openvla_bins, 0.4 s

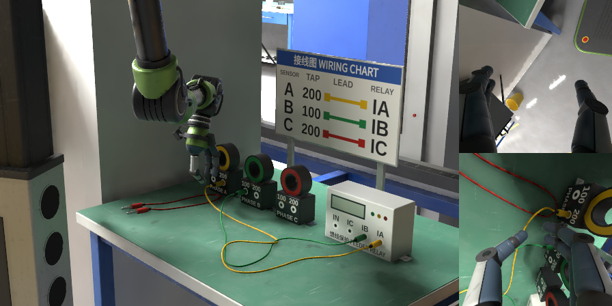R -63 60 1878, 15 85 51, 48 -51 71, 25, tips 0 -21 145, 12 20 147, -12 20 147. L -531 46 1769, 12 77 62, -28 63 -72, 126, tips 0 75 145, 12 -74 147, -12 -74 147. Base. Camera 681, 0 -96 -28

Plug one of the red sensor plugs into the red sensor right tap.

101 131 121 117 216 167 49 128 128 128 128 128 128 128 128 128 128 128 128 128 128 128 255 128 128 128 128 128 128 128 128 128 128 128 128
